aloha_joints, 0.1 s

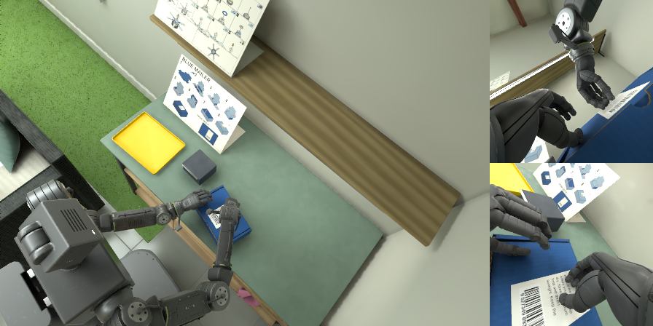R joints 45 21 -60 75 44 -58 13, 562 -49 95, -13 -2 -99, 83 55 -12, 19, tips 13 23 104, 18 54 105, 3 54 105, -10 56 102, -23 57 92. L joints -4 3 -25 83 37 17 -36, 521 32 101, 80 -21 -56, -54 15 -83, 25, tips 14 -25 103, 18 -62 105, 4 -63 105, -10 -63 102, -23 -64 92. Torso joints 852. Base. Camera 213 -323 1505, 36 25 -90, 76 -63 12
[-0.061, 0.046, -0.434, 1.452, 0.649, 0.300, -0.624, 0.31, 0.014, -0.025, 0.103, 0.018, -0.062, 0.105, 0.004, -0.063, 0.105, -0.010, -0.063, 0.102, -0.023, -0.064, 0.092, 0.784, 0.360, -1.054, 1.310, 0.770, -1.004, 0.227, 0.23, 0.013, 0.023, 0.104, 0.018, 0.054, 0.105, 0.003, 0.054, 0.105, -0.010, 0.056, 0.102, -0.023, 0.057, 0.092, 0.852, 0.000, 0.000, 0.000]

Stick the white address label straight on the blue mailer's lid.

[-0.039, 0.060, -0.462, 1.402, 0.647, 0.346, -0.597, 0.57, 0.014, -0.003, 0.102, 0.018, -0.062, 0.105, 0.004, -0.063, 0.106, -0.010, -0.062, 0.102, -0.023, -0.065, 0.092, 0.740, 0.367, -1.069, 1.411, 0.700, -1.037, 0.317, 0.29, 0.013, 0.023, 0.105, 0.018, 0.057, 0.106, 0.003, 0.061, 0.107, -0.010, 0.056, 0.103, -0.023, 0.057, 0.092, 0.850, 0.000, 0.000, 0.000]
